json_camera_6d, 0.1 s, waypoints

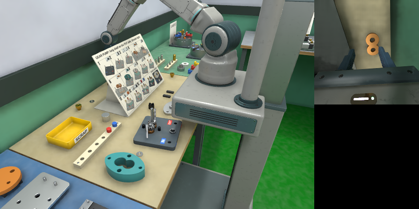R -246 -157 1214, 0 85 53, -88 -26 41, 56. Base. Camera 550, 0 -85 -52
{"arm": {"position": [-0.246, -0.157, 1.214], "rotation": [-0.484, 0.461, -0.744, -0.875, -0.256, 0.411], "gripper": 0.056}, "base": [0.000, 0.000, 0.000]}

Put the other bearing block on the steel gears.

{"arm": {"position": [-0.259, -0.137, 1.231], "rotation": [-0.480, 0.461, -0.747, -0.877, -0.252, 0.408], "gripper": 0.056}, "base": [0.000, 0.000, 0.000]}
